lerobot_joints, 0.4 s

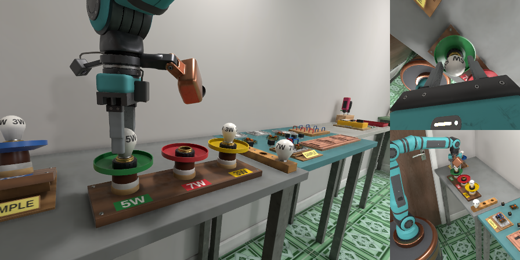R joints -18 -1 110 0 71 135, 602 170 872, 0 -1 -100, 89 -46 1, 58. Camera 226 237 978, 84 -50 -21, -50 -87 5
{"j1.pos": -17.6, "j2.pos": -1.3, "j3.pos": 110.5, "j4.pos": -0.4, "j5.pos": 70.6, "j6.pos": 135.1, "grip.pos": 53}

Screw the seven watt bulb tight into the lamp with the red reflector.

{"j1.pos": -15.9, "j2.pos": -2.9, "j3.pos": 104.9, "j4.pos": 0.0, "j5.pos": 78.3, "j6.pos": 122.9, "grip.pos": 59}
